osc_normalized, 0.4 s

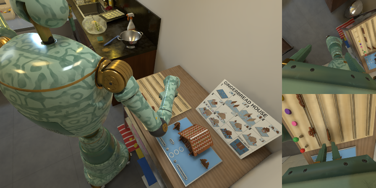R 285 -454 130, 0 0 -100, 67 -74 0, 17. L 347 223 520, 0 0 -100, 0 -100 0, 110. Base. Camera -335 -433 942, 62 16 -77, 29 -96 3

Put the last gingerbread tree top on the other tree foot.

[0.017, 0.016, -0.050, -0.001, 0.006, 0.051, 0.67, 0.000, 0.000, 0.000, 0.000, 0.000, 0.000, -1.00, 0.000, 0.000, 0.000]
